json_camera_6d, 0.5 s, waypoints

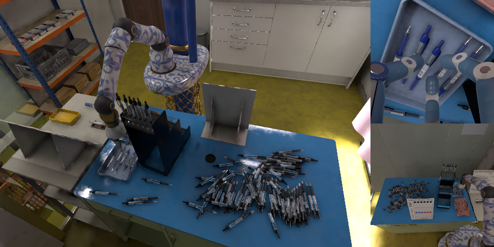R -293 102 1011, 7 69 72, 94 19 -28, 25, tips 0 -20 147, 18 10 146, -18 10 147. Base. Camera 858, -7 -68 -73
{"arm": {"position": [-0.293, 0.102, 1.011], "rotation": [0.330, -0.700, 0.634, 0.941, 0.193, -0.277], "gripper": 0.025, "thumb": [0.000, -0.020, 0.147], "index": [0.018, 0.010, 0.146], "middle": [-0.018, 0.010, 0.147]}, "base": [0.000, 0.000, 0.000]}

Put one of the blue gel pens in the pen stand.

{"arm": {"position": [-0.280, 0.147, 1.032], "rotation": [0.323, -0.704, 0.633, 0.944, 0.189, -0.271], "gripper": 0.025, "thumb": [0.000, -0.021, 0.147], "index": [0.018, 0.010, 0.146], "middle": [-0.018, 0.010, 0.147]}, "base": [0.000, 0.000, 0.000]}
